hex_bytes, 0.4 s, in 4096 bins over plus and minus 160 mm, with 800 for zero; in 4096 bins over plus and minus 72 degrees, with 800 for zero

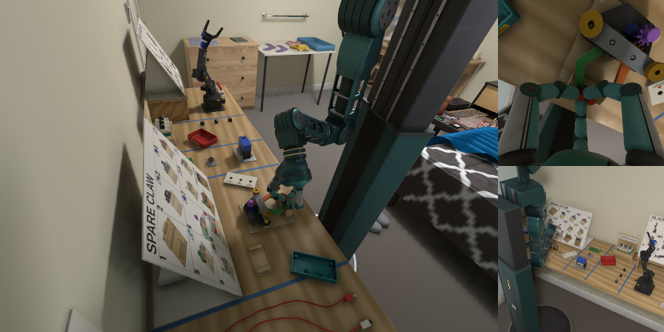R 139 518 456, -2 100 -6, -33 5 94, 8, tips 0 -12 135, 11 7 135, -10 6 135. Base. Camera 565, 3 64 77, 100 -5 0

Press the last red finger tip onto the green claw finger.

80682A7D3800800800FFF800800800800800800800800800800800800
